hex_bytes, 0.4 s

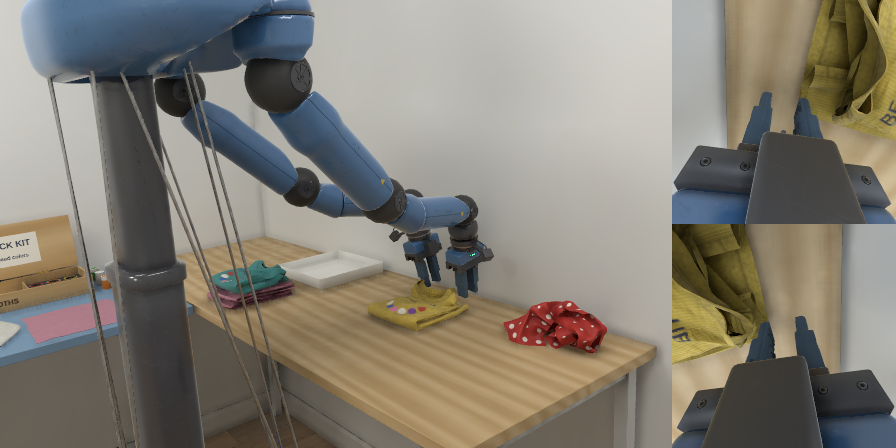R 304 517 1546, 7 98 19, 80 -17 58, 27. L 225 517 1654, 20 98 1, -80 17 -57, 28. Base. Camera 1368, -1 20 98, 100 7 0

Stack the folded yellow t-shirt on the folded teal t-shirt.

7E37CB6529267FD81E71A7E182D64D6E47FC7E171A800800800
